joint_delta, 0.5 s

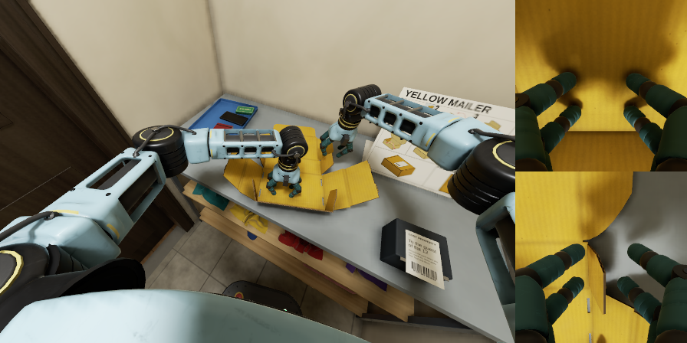R joints 94 16 -108 50 -80 72 -61, 643 -146 901, 15 1 -99, 8 -100 0, 38, tips 19 -22 131, 19 32 132, -19 24 131, -19 -26 131. L joints 77 15 -91 84 -102 84 -16, 467 8 837, 0 0 -100, 7 -100 0, 45, tips 18 30 131, 19 -31 131, -19 -28 131, -19 31 131. Torso joints 667. Base. Head 14 52. Camera 124 19 1360, 60 14 -79, 23 -97 0

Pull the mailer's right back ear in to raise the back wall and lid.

R481486499471498489487479t500512500i500489500m500489500r500511500 L492494494488496491495505t501505501i500500501m500500501r500505501 T499 B500500500
